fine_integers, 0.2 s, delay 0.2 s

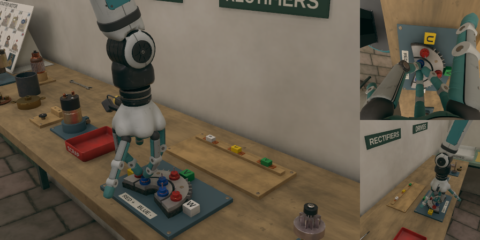R 451 9 882, 0 0 -100, 71 -71 0, 6, tips 0 -10 146, 108 -35 134, 7 9 147, -7 8 147, -112 -36 130. Camera 98 -645 1309, 52 76 -40, 81 -59 -5
45085,949,88232,28990,12013,-32,550,0,-1024,14648,10811,-3493,13353,700,872,14687,-702,825,14700,-11246,-3631,12953

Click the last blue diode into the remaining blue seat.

45003,962,86153,28985,12013,-20,409,0,-1013,14646,11204,-3694,12917,478,805,14647,-576,772,14652,-11270,-3629,12995
